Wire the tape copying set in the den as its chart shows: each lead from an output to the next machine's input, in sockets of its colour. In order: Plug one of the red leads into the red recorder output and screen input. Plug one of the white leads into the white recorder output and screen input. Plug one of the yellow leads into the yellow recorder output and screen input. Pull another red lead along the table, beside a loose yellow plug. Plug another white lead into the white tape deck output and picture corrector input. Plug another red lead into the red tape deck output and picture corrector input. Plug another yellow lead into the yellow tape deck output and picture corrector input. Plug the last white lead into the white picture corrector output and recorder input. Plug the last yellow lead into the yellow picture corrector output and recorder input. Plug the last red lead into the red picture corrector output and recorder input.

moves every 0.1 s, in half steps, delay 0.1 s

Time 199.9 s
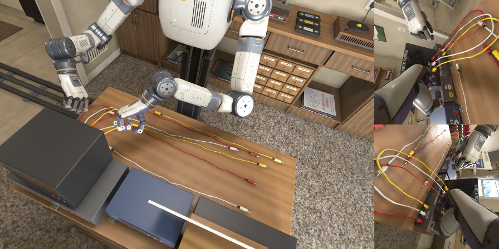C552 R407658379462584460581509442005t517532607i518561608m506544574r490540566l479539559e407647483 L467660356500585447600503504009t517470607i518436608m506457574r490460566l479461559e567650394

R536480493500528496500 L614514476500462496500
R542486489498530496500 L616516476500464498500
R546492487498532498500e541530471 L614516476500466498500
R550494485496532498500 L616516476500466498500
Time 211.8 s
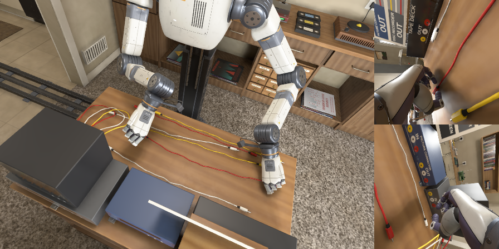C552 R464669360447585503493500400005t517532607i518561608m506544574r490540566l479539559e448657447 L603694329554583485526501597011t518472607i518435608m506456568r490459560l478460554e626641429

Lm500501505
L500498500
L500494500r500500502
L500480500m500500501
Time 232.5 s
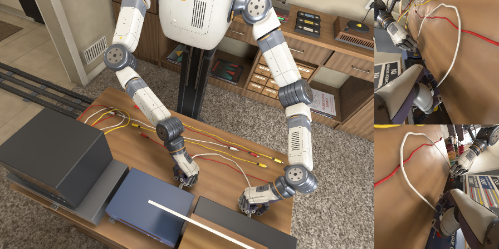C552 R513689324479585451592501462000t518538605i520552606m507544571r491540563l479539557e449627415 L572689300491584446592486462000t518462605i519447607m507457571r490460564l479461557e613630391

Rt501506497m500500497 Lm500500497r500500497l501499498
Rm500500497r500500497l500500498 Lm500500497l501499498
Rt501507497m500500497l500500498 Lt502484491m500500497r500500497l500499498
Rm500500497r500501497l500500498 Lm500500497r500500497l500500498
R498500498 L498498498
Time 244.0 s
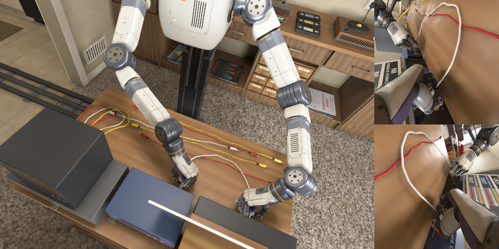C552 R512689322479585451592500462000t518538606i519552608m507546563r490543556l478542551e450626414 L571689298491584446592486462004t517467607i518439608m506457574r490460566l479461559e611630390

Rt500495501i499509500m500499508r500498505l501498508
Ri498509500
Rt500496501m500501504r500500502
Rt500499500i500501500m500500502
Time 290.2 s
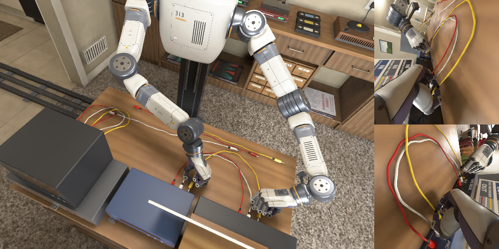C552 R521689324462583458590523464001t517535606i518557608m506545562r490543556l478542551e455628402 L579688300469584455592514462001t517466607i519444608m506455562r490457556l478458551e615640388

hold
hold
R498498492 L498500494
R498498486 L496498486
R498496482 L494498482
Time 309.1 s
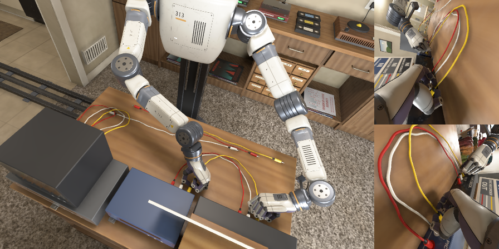C552 R520689320462583459590523464005t518532606i518562608m506543571r490541563l479539559e457628402 L578689296469584455592514462005t518468606i518439606m506456574r490459566l479461560e610639385

Ri500499500m500500502r500500502
R498500500m500500503r500500502 Li499497502
Rm500500502
Rr500499501
Rr500499501 Li500499501
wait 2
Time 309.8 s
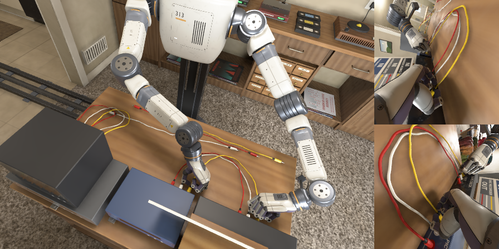C552 R520689320462583459590523463004t518533606i518562608m506543574r490540566l478539559e457628402 L578689297469584455592514462006t518468606i518438608m506456574r490460566l479461560e610639385

R498500500t500504500i501495500
Li500500501
R498500500 Li499500501
R498500500t500502500i500495500
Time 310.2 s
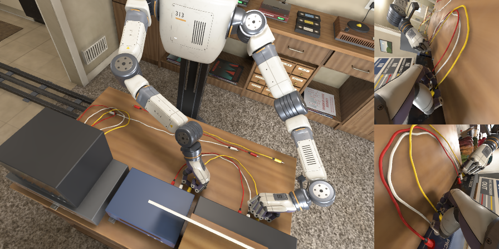C552 R519689320462583459590523463000t518536606i519557608m506543574r490540566l478539559e457628402 L578689297469584455592514462005t518468606i518439608m506456574r490460566l479461560e610639385

Ri500495500
Rt500496500i500495500
Rt500501499i501497498
R498500498t501508496i502492495m500500497r500501498l501500498
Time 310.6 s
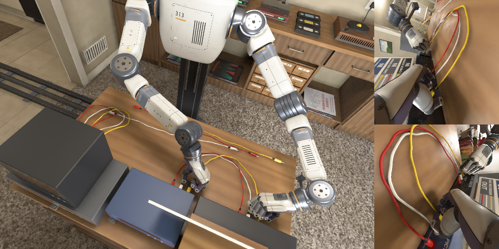C552 R519689321462583459590523464000t518535606i519553608m507543574r490540566l478539559e457628402 L578689297469584455592514462005t518468606i518439608m506456574r490460566l479461560e610639385

R496500494t502515493i503488492r500500497
R496500492t501515492i502487491m500500497l501501497
R496500488t501515491i502486490m500500497r500500497
R494500486t501515491m500500497r500500497l501500498
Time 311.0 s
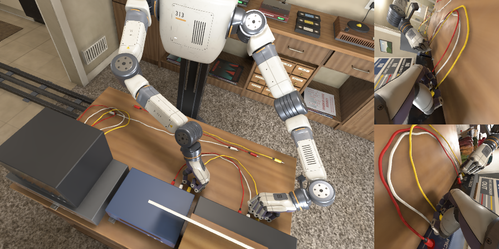C552 R519689320462583459590523464000t518538605i520553607m507543571r490540563l479540556e457628402 L578689297469584455592514462005t518468606i518439609m506456574r490460566l479461560e610639385

R492500486m500500497l500500498
R490502486m500500497r500500497l500500498 Li500500499
Rm500500497l500500498
Rm500500497r500501497l500501498
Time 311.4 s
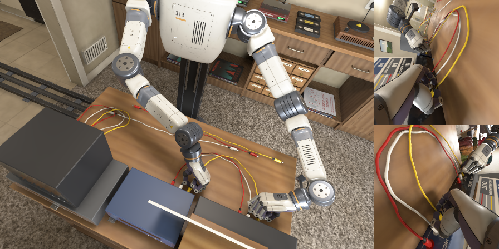C552 R519689319462583459590523464000t518538605i520553607m507543567r490540560l479540554e458628402 L578689297469584455592514462005t518467606i518439608m506456574r490460566l479461560e610639385

hold
Rm500501498r500501498l500501498
R494500494
R494500498
R496500502m500501499r500501499l500501499
R498500506
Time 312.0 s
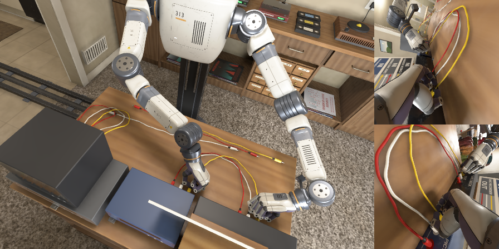C552 R519689319462583459590523464000t518538605i520552607m507544564r490541557l478541552e458628402 L578689297469584455592514462005t518467606i518439607m506456574r490460566l479461560e610639385

R500502506 Li500499501
R502502506t501511494i502489494m500500499r499501499
Rt500509496i501491495 L498500500
Rt501511494i502489494
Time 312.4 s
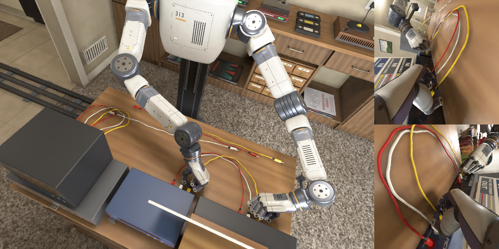C552 R519689320462583459590523463000t518538605i519553607m507545563r490542556l478542551e457628402 L578689296469584455592514462005t518467606i518439608m506456574r490460566l479461560e610639385

R502500504t501513493i502487492r500501500 Li499500501
Rt502515491i502486490
R502500502t501513493i502488492m500500501r500500501l500500501
R500500500t501506496i501496496m500499505r500498503 Li499499500
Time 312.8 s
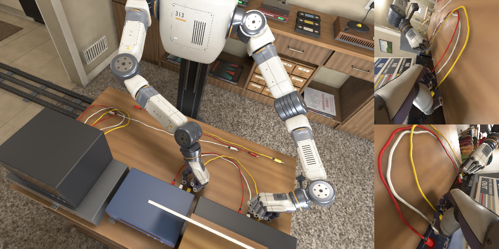C552 R519689320462583459590523463000t518538606i519553608m507545562r490543556l478542551e457628402 L578689297469584455592514462004t518467606i518439608m506456574r490460566l479461560e611639385

Rt500497500i500505499m500499506r500497506l501499504
Rt500494501i499508500m500499507r500498508l501498505
R502500500t500493502i499508501m500500506r500499507
Rt499495501i498505501m500500506
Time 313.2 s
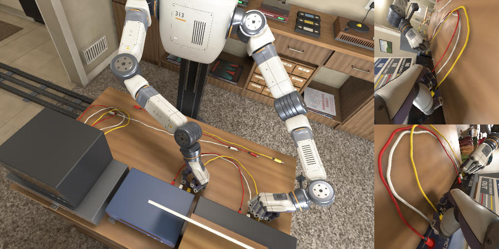C552 R519689320462583459590523463003t518534606i519560607m507544570r490540564l479540556e457628402 L578689297469584455592514462004t518467606i518439608m506456574r490460566l479461560e610639385

Rt499499500i499502500l500500502
hold
Rt500501500i500499500l500500502
R500498500 L500498500e504492500
R500490500e498484498 L500490500i499498500e504484500
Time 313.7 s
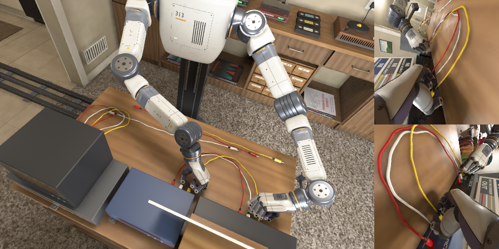C552 R519689320462583459590523463005t517533607i518562608m507544574r490540566l478540558e457628402 L578689297469584455592514462004t518467606i518439608m506456574r490460566l479461560e611639385

R500478500e498472498 L500478498e502474500
R500464500l501499501e498462498 L500466500i500500499e500466500
R500452500e498456500 L500452500i500501500e502456500
R500442500e496450500 L500442500e504452502
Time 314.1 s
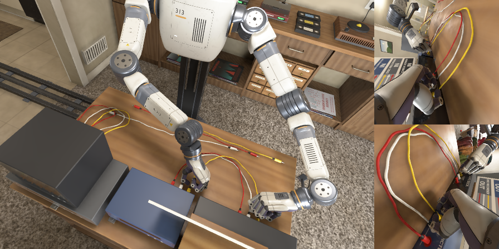C552 R519684320462583459590523464004t517533607i518561608m507544574r490540566l479539559e457621402 L578684296469584455592514462005t518467606i518438608m506456574r490460566l479461560e611633385

R500446500e498452500 L500446500i500501500e502452502
R500448498e498452500 L500450500e502452500
R498456498e500454500 L500458500e500454500
R500456500e500454500 L500456500e500456500
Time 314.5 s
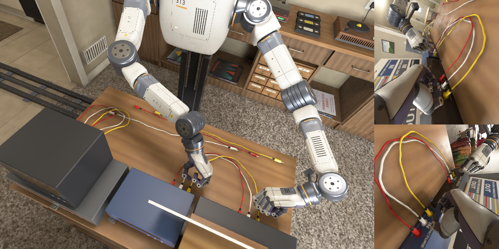C552 R519674320462583459590523463004t517533607i518561608m507544574r490540566l479539560e456612401 L578674296469584455592514462005t518468606i518439608m506456574r490460566l479461560e612623385

R500458500e500456500 L500458500e498456500
R500454500e500456500 L500454500e500454500
R500456500e500456500 L500456500e500456500
R500458500e500458500 L500456500e500456500
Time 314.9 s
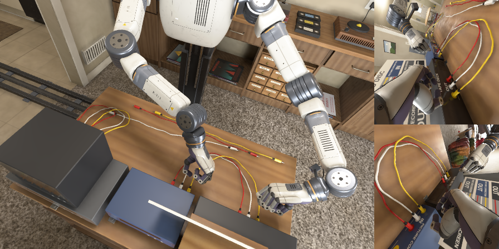C552 R519666320462583459590523463004t517533607i518561608m507544574r490540566l479539560e456605401 L578666296469584455592514462005t518468606i518439608m506456574r490460566l479461560e612617385

R500458500e500456500 L500458500e500458500
R500458500e500458500 L500458500e498458500
R500458500e500456500 L500458500e498458500
R500456500e500456500 L500456500e500456500
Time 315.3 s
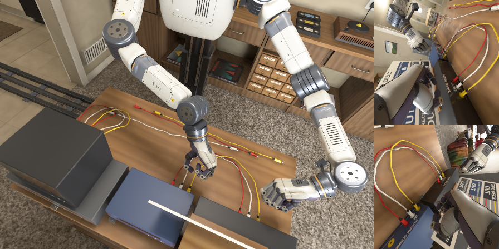C552 R519658320462583459590523463004t517533607i518561608m507544574r490540566l479539560e456597401 L578658296469584455592514462005t518468606i518439608m506456574r490460566l479461560e612609385

R500456500e500456500 L500458500e500456500
R500456500e500458500 L500456500e500456500
R500456500e500456500 L500456500e500456500
R500458500e500456500 L500456500e500456500
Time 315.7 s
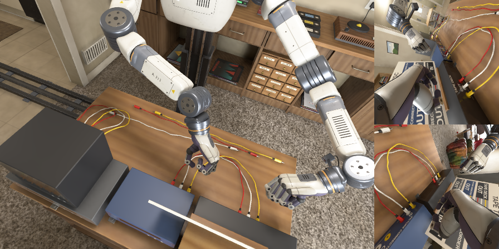C552 R519648320462583459590523464004t517533607i518561608m507544574r490540566l479539560e456586401 L578648296469584455592514462005t518468606i518439608m506456574r490460566l479461560e612598385

R500462500e500458500 L500462500e498458500
R500474500e502466502 L500472500e494462498
R500488500 Le496478500
R500496500
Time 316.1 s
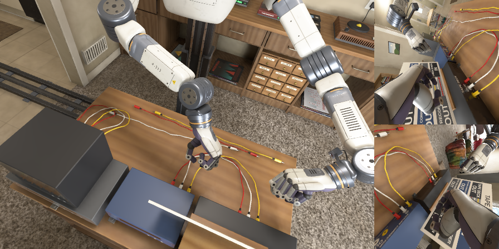C552 R519642320462583459590523463004t517533607i518561608m507544574r490540566l479539560e457580402 L578642296469584455592514462005t518468606i518439608m506456574r490460566l479461560e611591384

hold
hold
hold
hold
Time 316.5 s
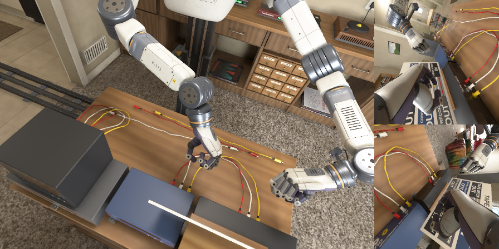C552 R519642320462583459590523464004t517533607i518561608m507544574r490540566l479539560e457580402 L578642296469584455592514462005t518468606i518439608m506456574r490460566l479461560e611591385

R492506512498508500500t500496500i499503500 L498506512500492498500t500501500i500499500
R482514526496516500500 L496514526502482496500
R471524543496526498500 L493524544502470494500
R463528553496532498500i500501500 L491528554502464494500
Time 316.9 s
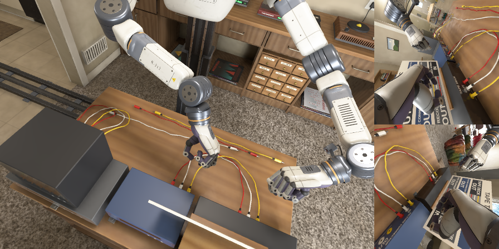C552 R517643323459582460588522457009t517530607i518564608m507544574r490540566l479539560e454581402 L577644299474585454594512470006t518468606i518438608m506456574r490460566l479461560e615593389

R459532561494536498500 L489532562502460494500
R457534563494538500500 L487532562502458494500
R457534561494538500500 L487534562502458494500
R457536561494538498500 L487536562502458494500
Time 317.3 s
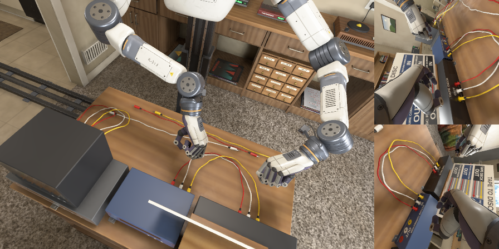C552 R508649335452581468575519437010t517529607i518564608m507544574r490540566l479539560e445587406 L576650311492586450600508496006t518468606i518438608m506456574r490460566l479461560e628596404

R457536561494538498500 L489536560502460492500
R457536561494540500500 L487534562502460492500
R457532559494538500500e482532526 L487532560502460494500
R459532559494538500500e484530526 L485532560502460496500
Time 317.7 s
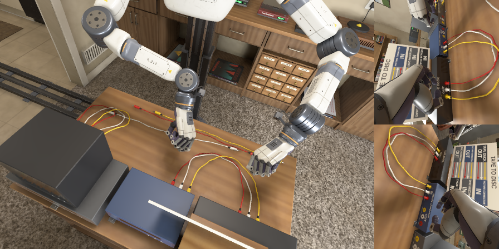C552 R500656347446581477557515419010t517529607i518564608m507544574r490540566l479539560e439595412 L574657323510587452597502523006t518468606i518438608m506456574r490460566l479461560e637591413

R459534559494536500500e485530528 L487532558502458494500
R459536561496538498500 L487534560502458492500
R457534561494538498500 L491534558502456492500
R457534561494538500500 L491534558502456492500
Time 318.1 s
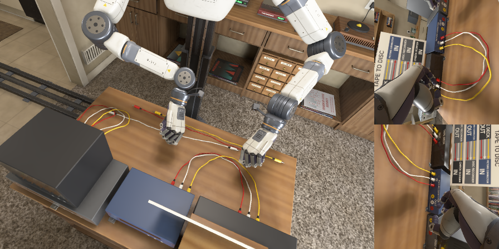C552 R491663360443581489532510406010t517529607i518564608m507544574r490540566l479539560e435603420 L572664336527587459586498551006t518468606i518438608m506456574r490460566l479461560e634603426

R457534561494538500500 L491534558502456492500
R459534559496538500500 L489534560504458492500
R459534561494538500500e491530534 L489536560504458490500
R457536561494538500500 L489536560504458490500
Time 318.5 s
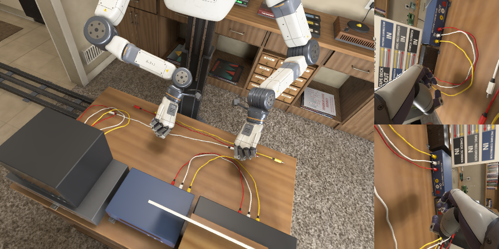C552 R483669371442581500510507401010t517529607i518564608m507544574r490540566l479539560e434608425 L571670347540586469570493571006t518468606i518438608m506456574r490460566l479461560e627614436

R457536561494538498500 L489536560502458490500
R455536563494540498500 L487536560502458492500
R459532561494538500500 L487534560502458492500
R461530555496534500500 L489532556504462492500
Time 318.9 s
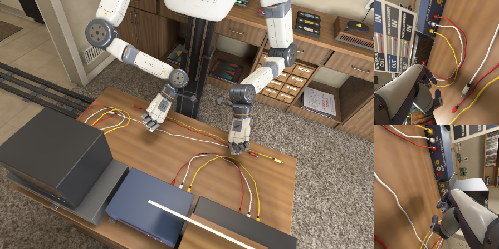C552 R475676383444582511484502401010t517529607i518564608m507544574r490540566l479539560e431614433 L569677359551584483547489588006t518468606i518438608m506456574r490460566l479461560e614625447

R469526545496528500500 L491528546504468492500
R477518532498520500500e492510518 L495520532502478494500
R488510518498512500500 L496512516500486496500
R496504506500504500500 L498506506
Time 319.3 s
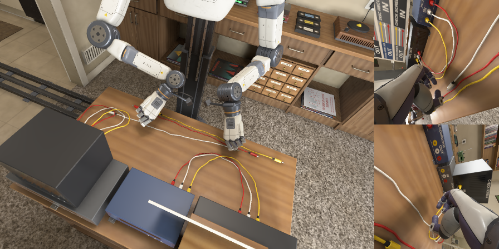C552 R469681392447583518467500405010t517529607i518564608m507544574r490540566l479539560e430618440 L568681367557582495529486595006t518468606i518438608m506456574r490460566l479461560e603630454

hold
hold
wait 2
L500520502504506500500
L498542502506510500500
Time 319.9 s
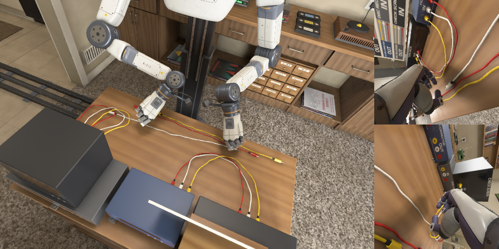C552 R469681392447583519467500406010t517529607i518564608m507544574r490540566l479539560e430618440 L568682368557582496527486595006t518468606i518438608m506456574r490460566l479461560e602631455

L498556502506512500500
L498554500504508500500
L500540500
L500528500
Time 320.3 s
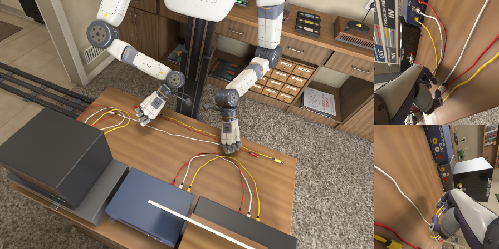C552 R469681392447583519467500406010t517529607i518564608m507544574r490540566l479539560e430618440 L567691368557582495533483593006t518468606i518438608m506456574r490460566l479461560e602631454

L500514500
hold
hold
Lt500495500i501505500
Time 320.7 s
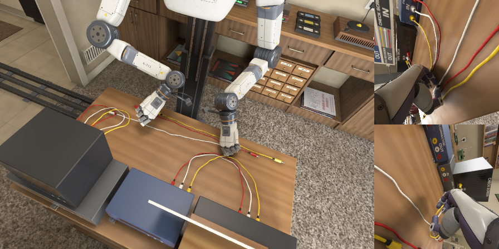C552 R469681392447583518467500406010t517529607i518564608m507544574r490540566l479539560e430618440 L567694368557582495533483593006t518468606i518438608m506456574r490460566l479461560e601631454

hold
hold
Li500505500
Lt500500499i500503499
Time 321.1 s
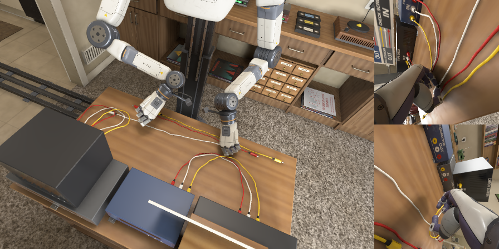C552 R469681392447583519467500406010t517529607i518564608m507544574r490540566l479539560e430618440 L567694368557582495533483593001t518465607i519442608m506456574r490460566l479461560e601631454

Lt501494495i501508495m500500497r500499498l500500498
Lt501488492i502511492r500500497
Lt501492496i501507496m500500497l501500497
Lt501494497i501504497m500500497r500500497l501499497
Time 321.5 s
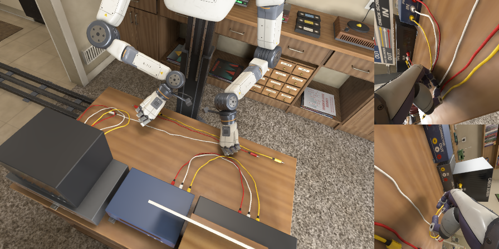C552 R469681392447583519467500406010t517529607i518564608m507544574r490540566l479539560e430618440 L567694368557582495533483593001t518466606i518443607m506456571r490460563l479461558e601631454

Lm500500497r500500497
Lm500500497l500500498
Lt500493497i501507498m500500497r500500497l500500498
L500500500
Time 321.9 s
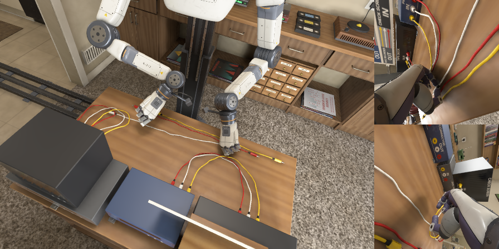C552 R469681392447583519467500406010t517529607i518564608m507544574r490540566l479539560e430618440 L567694368557582495533483593001t518465606i519443607m506456568r491460560l479460555e601631454

Lm500500497r500499497l500499498
L504496498
L512486492i501506496m500500497l500499498
L526480482498502500500m500499498r499499498
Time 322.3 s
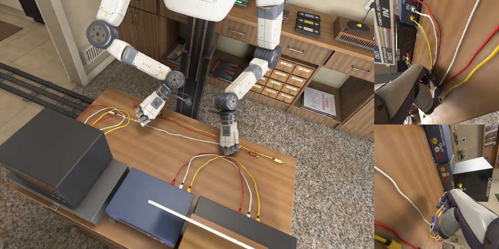C552 R469681392447583519467500406010t517529607i518564608m507544574r490540566l479539560e430618440 L568693367557582495533483593001t517465606i518443608m506456565r491459558l479459553e602631454

L539482473498504500500
L549490467496504502500
L555494463496504502500
L559498463494502502500m500500499r500498499l500499499
